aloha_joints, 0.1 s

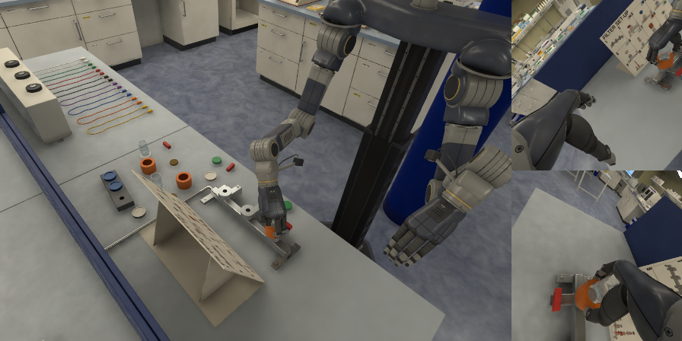R joints 0 26 -16 75 33 -74 -46, 521 -30 114, -1 0 -100, 50 87 -1, 51, tips 15 13 124, 24 79 125, 7 79 125, -10 43 56, -22 42 50. L joints 42 29 -17 115 33 -108 -21, 443 299 292, 0 0 -100, -96 28 0, 96, tips 15 12 123, 21 -106 124, 4 -106 125, -13 -107 122, -28 -104 102. Torso joints 765. Base. Camera 1007 328 895, -54 -50 -68, -71 70 4
[0.739, 0.500, -0.301, 2.004, 0.580, -1.888, -0.359, 1.00, 0.015, 0.012, 0.123, 0.021, -0.106, 0.124, 0.004, -0.106, 0.125, -0.013, -0.107, 0.122, -0.028, -0.104, 0.102, 0.002, 0.459, -0.278, 1.315, 0.575, -1.297, -0.797, 0.54, 0.015, 0.013, 0.124, 0.024, 0.079, 0.125, 0.007, 0.079, 0.125, -0.010, 0.043, 0.056, -0.022, 0.042, 0.050, 0.765, 0.000, 0.000, 0.000]

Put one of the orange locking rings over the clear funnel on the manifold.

[0.739, 0.500, -0.301, 2.004, 0.580, -1.888, -0.359, 1.00, 0.015, 0.012, 0.123, 0.021, -0.106, 0.124, 0.004, -0.106, 0.125, -0.013, -0.107, 0.122, -0.028, -0.104, 0.102, 0.000, 0.460, -0.278, 1.301, 0.576, -1.284, -0.802, 0.38, 0.016, 0.027, 0.122, 0.024, 0.072, 0.124, 0.006, 0.070, 0.123, -0.011, 0.043, 0.055, -0.021, 0.041, 0.051, 0.765, 0.000, 0.000, 0.000]
